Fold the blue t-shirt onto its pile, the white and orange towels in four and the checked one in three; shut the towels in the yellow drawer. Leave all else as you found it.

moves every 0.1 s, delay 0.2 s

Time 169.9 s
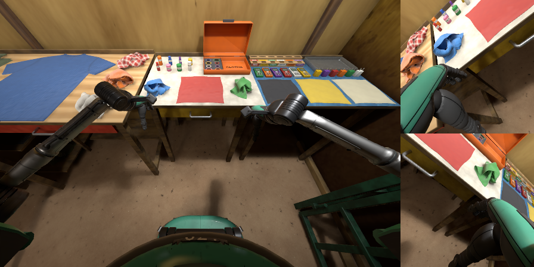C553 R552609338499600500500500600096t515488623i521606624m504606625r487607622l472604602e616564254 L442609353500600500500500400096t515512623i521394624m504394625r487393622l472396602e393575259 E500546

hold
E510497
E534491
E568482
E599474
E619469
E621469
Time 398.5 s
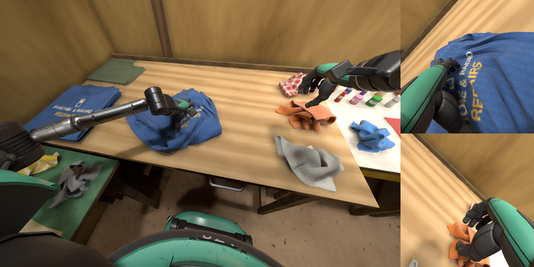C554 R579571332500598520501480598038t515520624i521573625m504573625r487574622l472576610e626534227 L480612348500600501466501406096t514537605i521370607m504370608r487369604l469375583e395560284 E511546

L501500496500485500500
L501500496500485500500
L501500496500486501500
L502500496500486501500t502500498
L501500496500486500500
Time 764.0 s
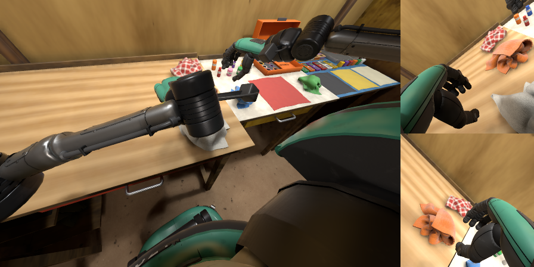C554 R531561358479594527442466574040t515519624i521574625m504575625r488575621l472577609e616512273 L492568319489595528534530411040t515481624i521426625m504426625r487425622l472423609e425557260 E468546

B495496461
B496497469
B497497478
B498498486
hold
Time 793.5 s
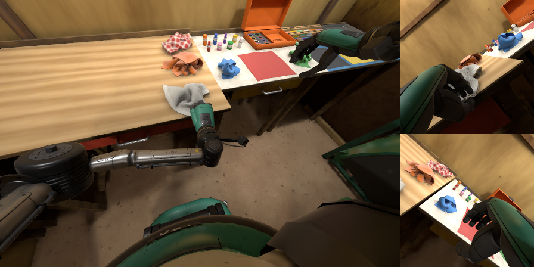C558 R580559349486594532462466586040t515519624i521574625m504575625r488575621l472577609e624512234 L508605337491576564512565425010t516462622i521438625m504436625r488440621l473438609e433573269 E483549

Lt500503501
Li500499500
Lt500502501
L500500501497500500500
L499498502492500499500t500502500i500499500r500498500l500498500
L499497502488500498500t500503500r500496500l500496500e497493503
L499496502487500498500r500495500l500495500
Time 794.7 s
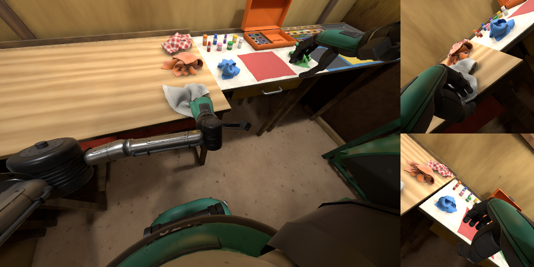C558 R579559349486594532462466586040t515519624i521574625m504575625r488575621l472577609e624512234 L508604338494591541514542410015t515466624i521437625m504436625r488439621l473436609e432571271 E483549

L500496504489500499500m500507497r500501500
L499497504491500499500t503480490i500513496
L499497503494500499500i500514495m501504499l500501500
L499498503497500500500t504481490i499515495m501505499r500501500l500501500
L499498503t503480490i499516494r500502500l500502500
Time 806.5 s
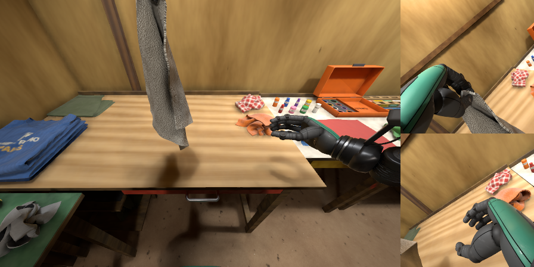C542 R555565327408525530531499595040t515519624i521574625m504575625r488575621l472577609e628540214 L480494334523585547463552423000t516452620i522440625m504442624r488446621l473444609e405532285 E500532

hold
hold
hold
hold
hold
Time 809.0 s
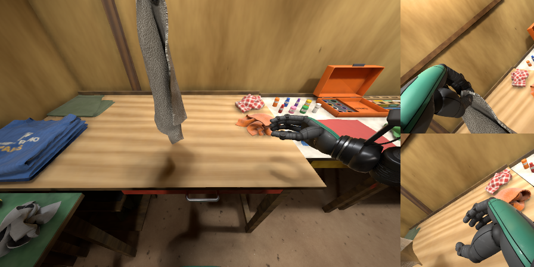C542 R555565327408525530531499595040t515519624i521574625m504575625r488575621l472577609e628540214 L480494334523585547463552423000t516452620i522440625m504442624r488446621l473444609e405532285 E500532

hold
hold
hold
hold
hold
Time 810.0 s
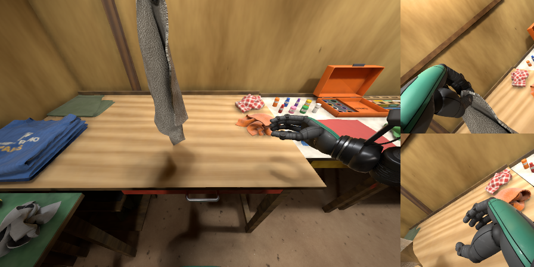C542 R555565327408525530531499595040t515519624i521574625m504575625r488575621l472577609e628540214 L480494334523585547463552423000t516452620i522440625m504442624r488446621l473444609e405532285 E500532

hold
hold
hold
hold
hold
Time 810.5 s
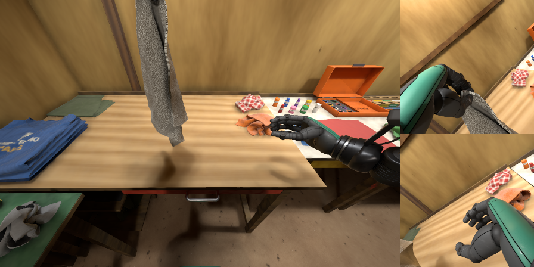C542 R555565327408525530531499595040t515519624i521574625m504575625r488575621l472577609e628540214 L480494334523585547463552423000t516452620i522440625m504442624r488446621l473444609e405532285 E500532

hold
hold
hold
hold
hold
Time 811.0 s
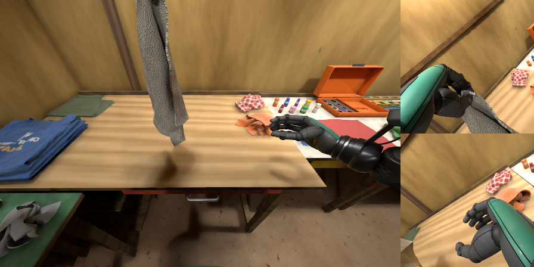C542 R555565327408525530531499595040t515519624i521574625m504575625r488575621l472577609e628540214 L480494334523585547463552423000t516452620i522440625m504442624r488446621l473444609e405532285 E500532

hold
hold
hold
hold
hold
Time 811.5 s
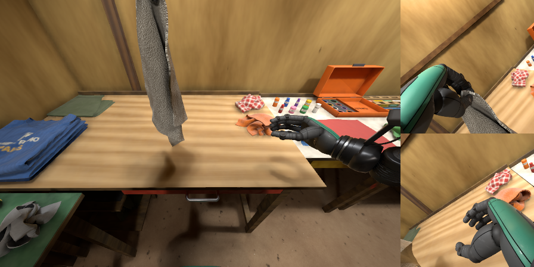C542 R555565327408525530531499595040t515519624i521574625m504575625r488575621l472577609e628540214 L480494334523585547463552423000t516452620i522440625m504442624r488446621l473444609e405532285 E500532

hold
hold
hold
hold
hold
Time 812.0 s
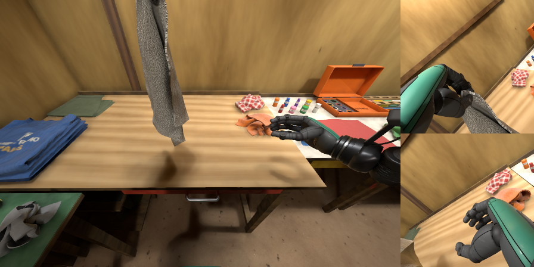C542 R555565327408525530531499595040t515519624i521574625m504575625r488575621l472577609e628540214 L480494334523585547463552423000t516452620i522440625m504442624r488446621l473444609e405532285 E500532

hold
hold
hold
hold
hold
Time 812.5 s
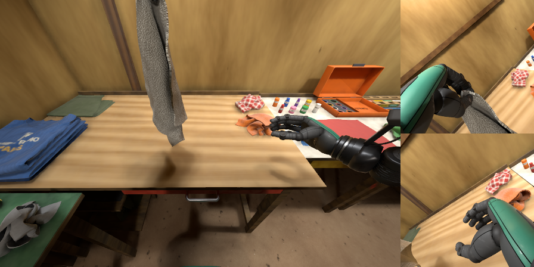C542 R555565327408525530531499595040t515519624i521574625m504575625r488575621l472577609e628540214 L480494334523585547463552423000t516452620i522440625m504442624r488446621l473444609e405532285 E500532

hold
hold
hold
hold
hold
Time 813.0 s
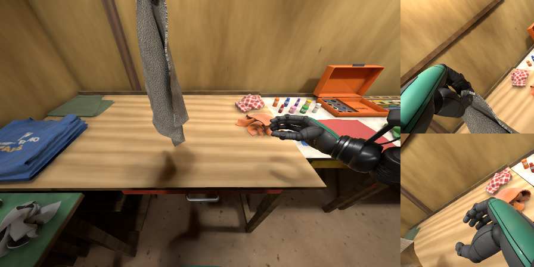C542 R555565327408525530531499595040t515519624i521574625m504575625r488575621l472577609e628540214 L480494334523585547463552423000t516452620i522440625m504442624r488446621l473444609e405532285 E500532

hold
hold
hold
hold
hold
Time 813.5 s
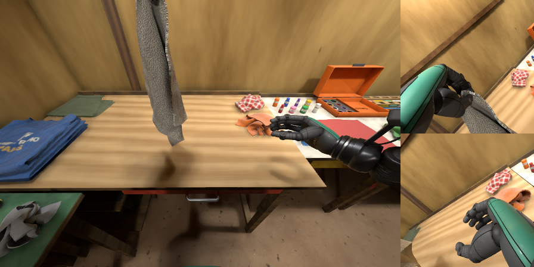C542 R555565327408525530531499595040t515519624i521574625m504575625r488575621l472577609e628540214 L480494334523585547463552423000t516452620i522440625m504442624r488446621l473444609e405532285 E500532

hold
hold
hold
hold
hold
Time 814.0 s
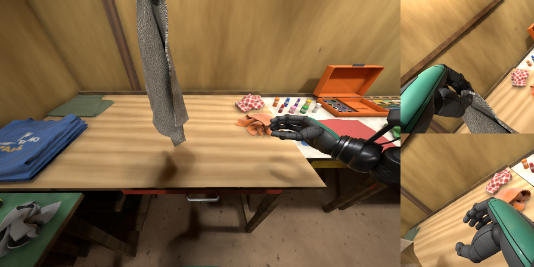C542 R555565327408525530531499595040t515519624i521574625m504575625r488575621l472577609e628540214 L480494334523585547463552423000t516452620i522440625m504442624r488446621l473444609e405532285 E500532

hold
hold
hold
hold
hold
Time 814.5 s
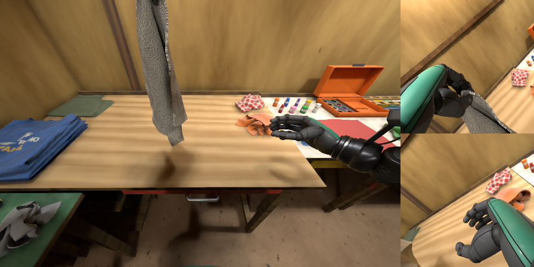C542 R555565327408525530531499595040t515519624i521574625m504575625r488575621l472577609e628540214 L480494334523585547463552423000t516452620i522440625m504442624r488446621l473444609e405532285 E500532

hold
hold
hold
hold
hold
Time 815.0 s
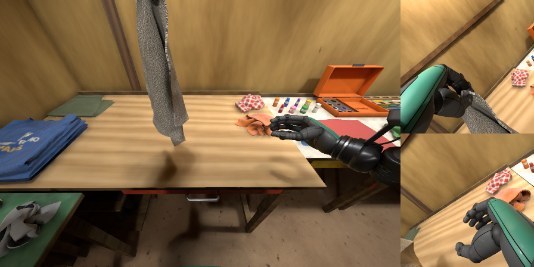C542 R555565327408525530531499595040t515519624i521574625m504575625r488575621l472577609e628540214 L480494334523585547463552423000t516452620i522440625m504442624r488446621l473444609e405532285 E500532

hold
hold
hold
hold
hold
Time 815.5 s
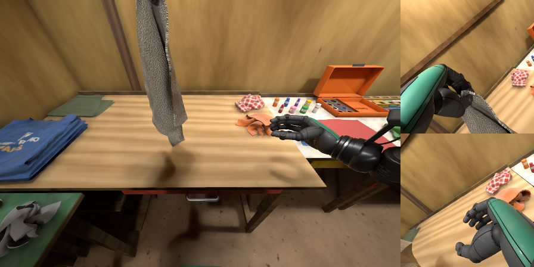C542 R555565327408525530531499595040t515519624i521574625m504575625r488575621l472577609e628540214 L480494334523585547463552423000t516452620i522440625m504442624r488446621l473444609e405532285 E500532

hold
hold
hold
hold
hold
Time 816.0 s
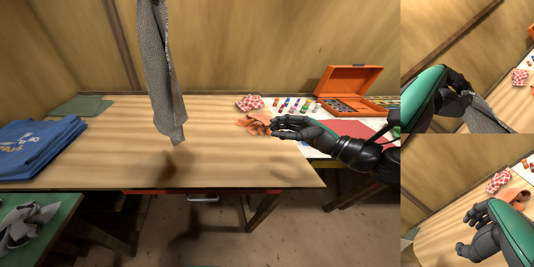C542 R555565327408525530531499595040t515519624i521574625m504575625r488575621l472577609e628540214 L480494334523585547463552423000t516452620i522440625m504442624r488446621l473444609e405532285 E500532

hold
hold
hold
hold
hold
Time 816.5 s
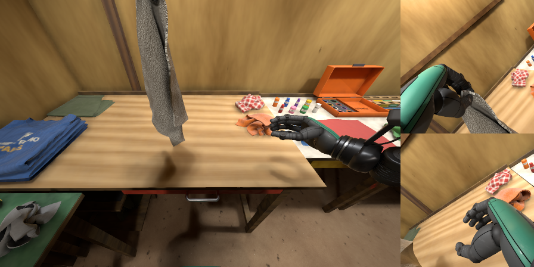C542 R555565327408525530531499595040t515519624i521574625m504575625r488575621l472577609e628540214 L480494334523585547463552423000t516452620i522440625m504442624r488446621l473444609e405532285 E500532

hold
hold
hold
hold
hold
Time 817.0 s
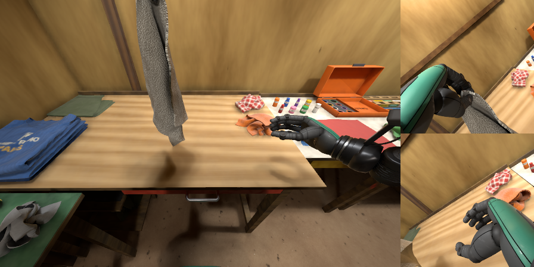C542 R555565327408525530531499595040t515519624i521574625m504575625r488575621l472577609e628540214 L480494334523585547463552423000t516452620i522440625m504442624r488446621l473444609e405532285 E500532

hold
hold
hold
hold
R498500500t500497500i500503500m500503500r500503500l500503500 L500499500500499500500
R495500500500501501500t500492500i500508500m500507500r500508500l500508500 L500499501500498500500
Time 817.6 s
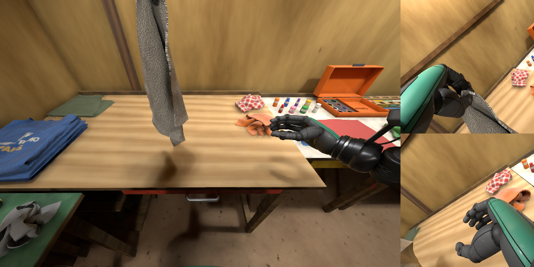C542 R555565327408525530531499595040t515519624i521574625m504575625r488575621l472577609e628540214 L480494334523585547463552423000t516452620i522440625m504442624r488446621l473444609e405532285 E500532

R491500499501502502500 L501500503500496500500
R488500499501502502500 L501500504500495500500
R485500499501502503500 L501499504500494500500
R483500499501503503500e502499511 L500499504500493500500
R482500499501503503500e501496513 L500499505500493500500
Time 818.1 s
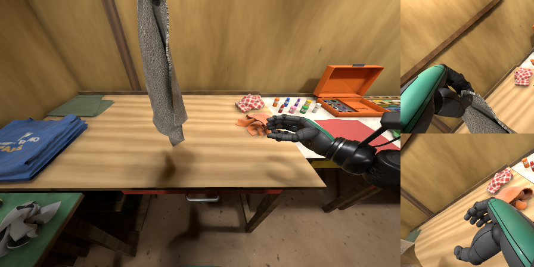C542 R552565326408523532533499594054t515512624i521581625m504581625r488582621l472584609e628541215 L480495335520585548467552421000t516452620i522440625m504442624r488446621l473444609e406531286 E500532

R482501499501503503500 L501499505501493500500
R482500500501503503500 L502500505501493500500
R483500500501503503500 L501500505500493500500
R483500499501502503500 L501500505500493500500
R483501499501502503500 L501499505500492500500
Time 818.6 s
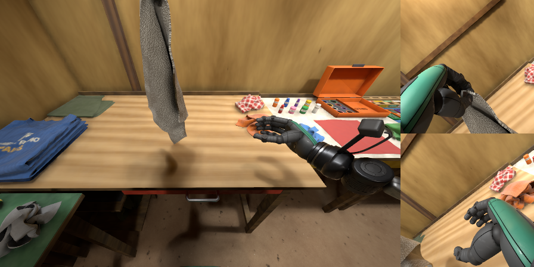C541 R543565327409517538538500592055t515511624i521582625m504581625r488582621l472585609e629540222 L480495338514585551477553418000t516452620i522440625m504442624r488446621l473444609e409528287 E500532

R483501500501503503500 L501499505500492500500
R483500500502503503500t500498500i500502500m500503500r500502500l500502500 L501499505500493500500
R483500501502503503500 L502500505500493500500
R483501502501503503500r500502500 L502500505500493500500
R484501503501504502500 L501500506500493500500
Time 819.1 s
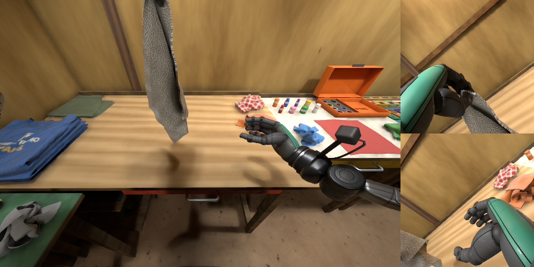C541 R534565327410511543543500590056t515511624i521582625m504582625r488583621l472585609e628540232 L480495341507585552489552415000t516452620i522440625m504442624r488446621l473444609e412525288 E500532

R484501504501504502500 L501499506500493501500
R484501504501504502500 L502499505500493501500
R484501504501504502500 L501499505501493500500
R484501504501504502500 L502500505501493500500
R484501504501504502500 L501499505500493500500
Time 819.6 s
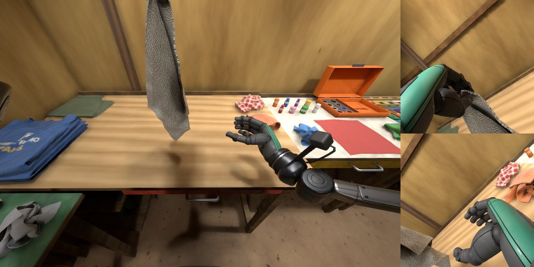C541 R525566328413506549549500587059t515510624i521584625m504584625r487585621l472587609e625541246 L481495344500585552500552415000t516452620i522440625m504442624r488446621l473444609e417522290 E500532

R484500504501504502500 L501499506500493500500
R484501504501503502500 L502500506500493500500
R485501504501503501500e486502524 L501500505500493500500
R487500503501503501500e486501521 L501500504500494500500
R490500502501502501500 L501499503501496500500
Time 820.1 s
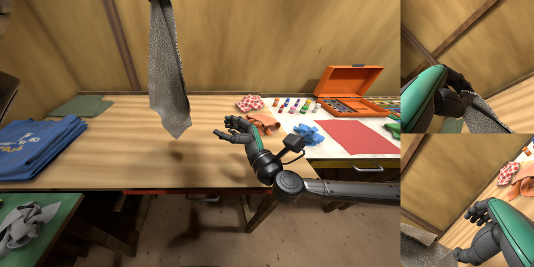C541 R517566331416502555555500584059t515510624i521584625m504584625r487585621l472587609e618544260 L481495347493585552511552415000t516452620i522441625m504442624r488446621l473444609e421520291 E500532

R494500501501502501500 L501499501500497500500
L501500500
hold
R500500500
hold
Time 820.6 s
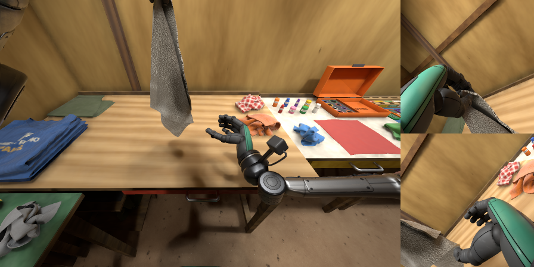C541 R512566332419500558558500581059t515510624i521584625m504584625r487585621l472587609e614545267 L482495349490586551517552416000t516452620i522441625m504442624r488446621l473444609e424518291 E500532

hold
hold
R499499500
hold
hold
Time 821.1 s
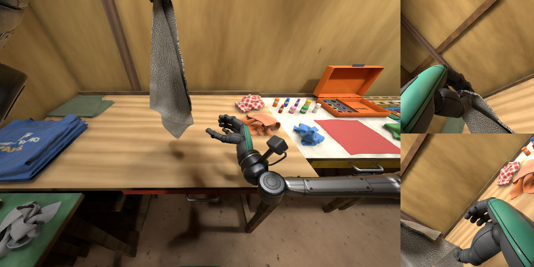C542 R512566332419500558558500581059t515510624i521584625m504584625r487585621l472587609e614545267 L482495349490585551517552416000t516452620i522441625m504442624r488446621l473444609e424518291 E500532

hold
hold
hold
hold
hold
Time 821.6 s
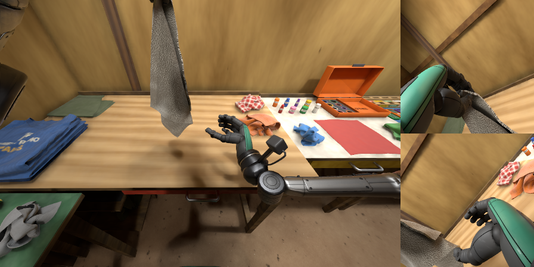C542 R512566332419500558558500581059t515510624i521584625m504584625r487585621l472587609e614545267 L482495349490585551517552416000t516452620i522441625m504442624r488446621l473444609e424518291 E500532

hold
hold
hold
hold
hold
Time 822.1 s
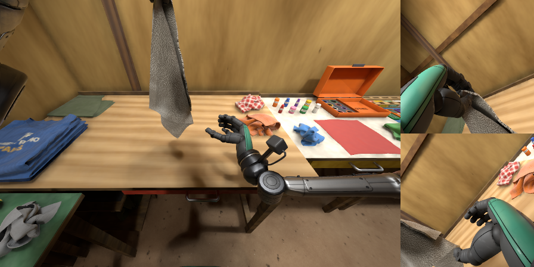C542 R512566332419500558558500581059t515510624i521584625m504584625r487585621l472587609e614545267 L482495349490585551517552416000t516452620i522441625m504442624r488446621l473444609e424518291 E500532

hold
hold
hold
hold
hold
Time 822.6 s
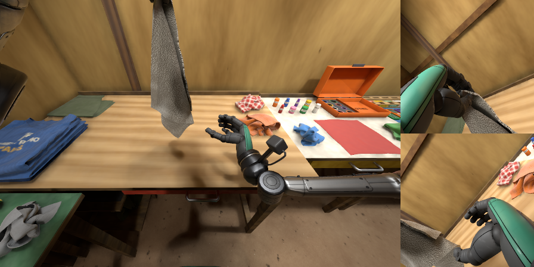C542 R512566332419500558558500581059t515510624i521584625m504584625r487585621l472587609e613545267 L482495349490585551517552416000t516452620i522441625m504442624r488446621l473444609e424518291 E500532

hold
hold
hold
hold
hold
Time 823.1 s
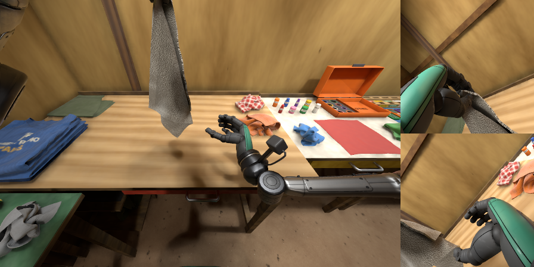C542 R512566332419500558558500581059t515510624i521584625m504584625r487585621l472587609e613545267 L482495349490585551517552416000t516452620i522441625m504442624r488446621l473444609e424518291 E500532

hold
hold
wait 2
R498499499t500505500i500496500m500497500r500497500l500497500
R496497499500502500500t500511500i500490500m500491500r500491500l500491500
R494494498500504500500t500503500i500499500m500498500r500494500l500494500
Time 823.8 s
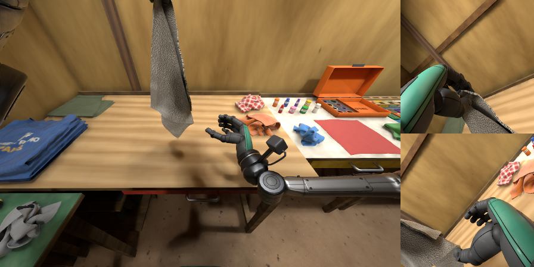C542 R512566332419500558558500581059t515510624i521584625m504584625r487585621l472587609e613545267 L482495349490585551517552416000t516452620i522441625m504442624r488446621l473444609e424518291 E500532

R492492497500505500500t501510500i500495500m500498500r500494500l500495500
R490491497500506500500t500500501i500498500m500498500r500498500l500499500
R489490498500507500500t500503500i500495500m500495500r500495500l500496500
R488490498500507500500t500502500i500496500m500495500
R488490499500507500500t500504500i500496500m500495500r500495500l500496500
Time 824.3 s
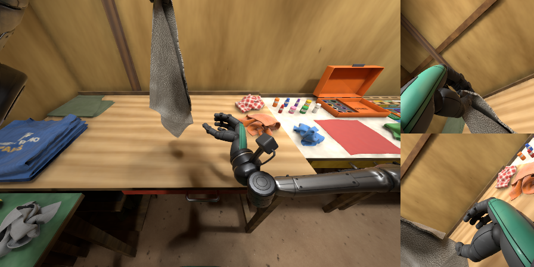C541 R508563332424500565565500576043t515519624i521576625m504578625r488576621l472579609e609545272 L482495349490585551517552416000t516452620i522441625m504442624r488446621l473444609e424518291 E500532

R488490501500507500500t500504500i500496500m500495500l500497500
R489490502500507500500t500504500i500498500m500499500
R489491503500508500500t501513497i500493499m500497499e478509515
R489492504500508500500t500502500i500499500m500499500e478513513
R490493505500506500500t500508498i500496499m500496499e481514509
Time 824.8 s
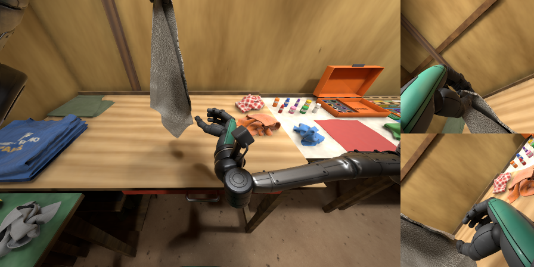C542 R503558332433500574574500567033t515524624i521571625m504572625r488571621l472574609e598547282 L482495349490585551517552416000t516452620i522441625m504442624r488446621l473444609e424518291 E500532

R492494505500505500500t499493502i500503501m500500501e484512506
R494495503500504500500t499495501e487511504
R496497502501503501500m500501501e491509503
R498499501e495505501
hold
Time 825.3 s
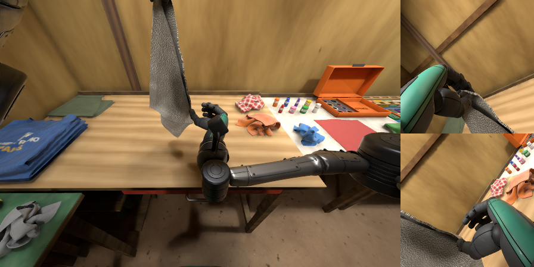C542 R498554335441501581581500559030t515525624i521570625m504570625r488571621l472573609e589553286 L482494348490585551517552416000t516452620i522441625m504442624r488446621l473444609e424518291 E500532

R500499500500500500500
hold
hold
R499499501i500499500m500499500r500499500l500498500e500504499
R499499502e499507499
R497500503e498508499
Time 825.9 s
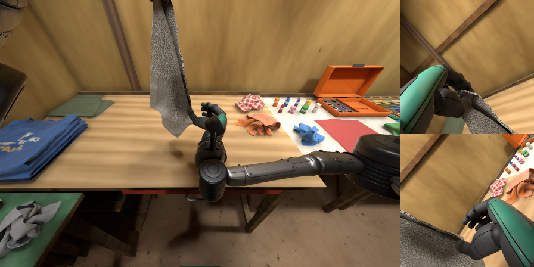C542 R498554335442500581581500558032t515524624i521570626m504570626r488571621l472573609e588554287 L482494348490585551517552416000t516452620i522441625m504442624r488446621l473444609e424518291 E500532

R496500505t500501500e496508499
R495499507e495508499
R494500508e495508500
R494500508e494508500
R494500508e494508500
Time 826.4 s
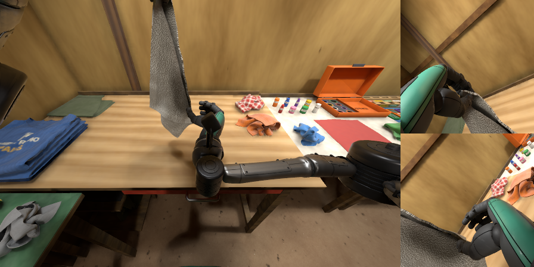C542 R496554338442500581581500558030t515524624i521569626m504570626r488570621l472572609e586558286 L482495348490585551517552416000t516452620i522441625m504442624r488446621l473444609e424518291 E500532

R495499507e494508500
R495500507e494508500
R495500507e494508499
R495500506e494508499
R496499504e495507498
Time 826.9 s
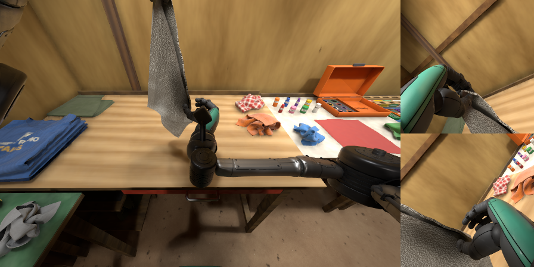C542 R493554342442500581581500558030t515525624i521569626m504570626r488570621l472572609e583562286 L482494348490585551517552416000t516452620i522441625m504442624r488446621l473444609e424518291 E500532

R498500503e497507498
Re499504499
L500500500
hold
hold
